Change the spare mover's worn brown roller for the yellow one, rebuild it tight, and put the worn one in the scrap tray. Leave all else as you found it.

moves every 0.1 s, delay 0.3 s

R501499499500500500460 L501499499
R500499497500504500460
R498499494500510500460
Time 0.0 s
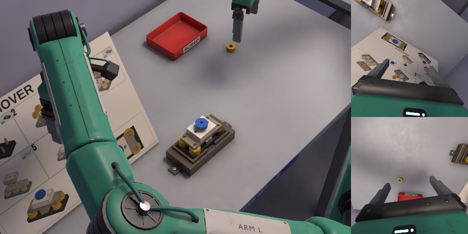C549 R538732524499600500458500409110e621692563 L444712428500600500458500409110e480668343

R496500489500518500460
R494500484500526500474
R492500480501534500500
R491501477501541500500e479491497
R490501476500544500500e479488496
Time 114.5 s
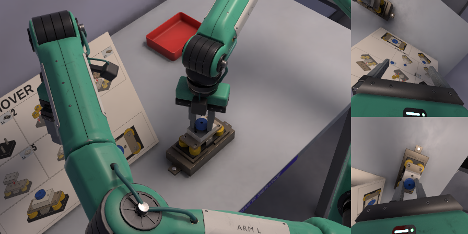C549 R508749456499600500597501475028e560665528 L444712428500600500458500409110e480668343

R501499501500501500500
R501497501
R501492500
R501488502
R502488506
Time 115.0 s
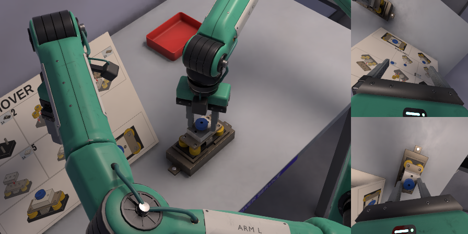C549 R508749457499600500596501474042e560665528 L444712428500600500458500409110e480668343

R503492514
R505499525
R506505537
R507509544500499500500
R507511547
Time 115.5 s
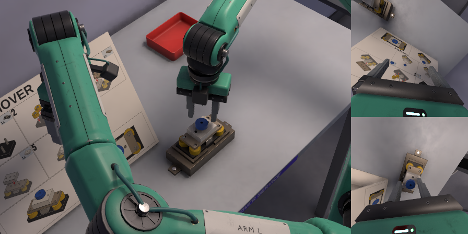C549 R509745461499600500596501474042e563663530 L444712428500600500458500409110e480668343

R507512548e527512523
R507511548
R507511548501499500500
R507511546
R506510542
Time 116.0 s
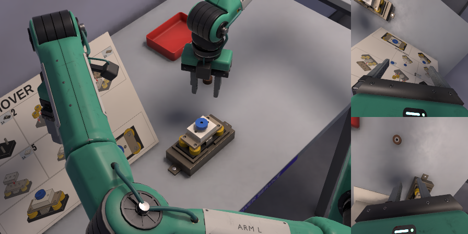C549 R512750486499600499597501475042e578670544 L444712428500600500458500409110e480668343

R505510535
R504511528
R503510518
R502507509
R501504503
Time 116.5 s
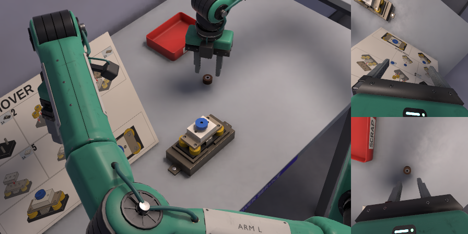C549 R515757509499600499597501475042e592677554 L444712428500600500458500409110e480668343

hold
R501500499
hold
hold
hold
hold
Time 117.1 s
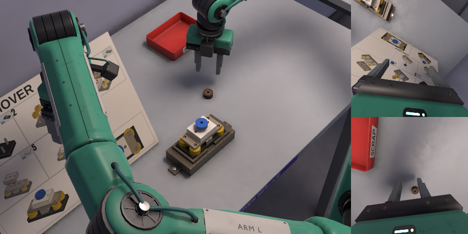C549 R515760513499600500597501475042e594680556 L444712428500600500458500409110e480668343

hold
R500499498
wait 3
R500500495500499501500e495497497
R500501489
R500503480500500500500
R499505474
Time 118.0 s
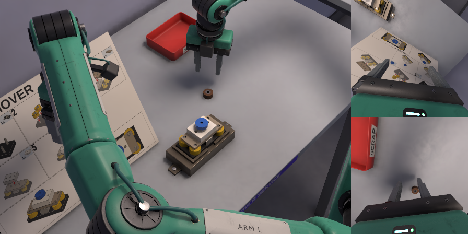C549 R515760513499600500597501475042e594680555 L444712428500600500458500409110e480668343

R499508474
R499510478
R500512486
R500513494
R501511498
